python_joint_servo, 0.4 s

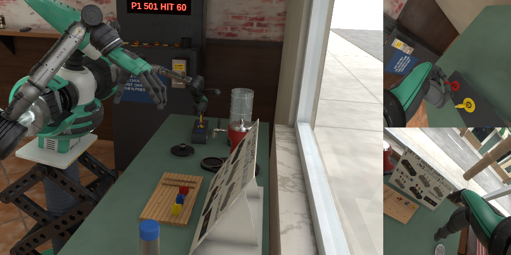R joints 111 79 -49 117 93 -105 36, 402 -327 406, 0 1 -100, 100 0 0, 96, tips 15 -12 123, 21 106 124, 4 106 125, -13 107 122, -28 104 102. L joints 106 82 -105 104 53 -94 102, 453 514 79, -10 2 -99, -18 -98 0, 0, tips 19 -37 105, 19 -54 108, 6 -44 64, -10 -41 57, -22 -41 52. Torso joints 198. Base. Camera 662 -1153 669, -14 92 -36, 99 16 2
right.servo_j([1.942, 1.382, -0.859, 2.034, 1.616, -1.839, 0.632])
right.gripper.move(0.096)
right.move_thumb(0.015, -0.012, 0.123)
right.move_index(0.021, 0.106, 0.124)
right.move_middle(0.004, 0.106, 0.125)
right.move_ring(-0.013, 0.107, 0.122)
right.move_little(-0.028, 0.104, 0.102)
left.servo_j([1.848, 1.433, -1.839, 1.824, 0.929, -1.641, 1.782])
left.gripper.move(0.000)
left.move_thumb(0.019, -0.037, 0.105)
left.move_index(0.019, -0.054, 0.108)
left.move_middle(0.006, -0.044, 0.064)
left.move_ring(-0.010, -0.041, 0.057)
left.move_little(-0.022, -0.041, 0.052)
torso.move(0.198)
base.move(0.000, 0.000, 0.000)

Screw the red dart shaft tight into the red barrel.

right.servo_j([1.951, 1.372, -0.855, 2.024, 1.614, -1.850, 0.631])
left.servo_j([1.836, 1.708, -1.816, 1.978, 0.893, -1.105, 0.994])
left.move_thumb(0.021, -0.054, 0.095)
left.move_index(0.023, -0.038, 0.097)
left.move_middle(0.006, -0.045, 0.063)
left.move_ring(-0.011, -0.042, 0.056)
left.move_little(-0.021, -0.041, 0.051)
torso.move(0.195)
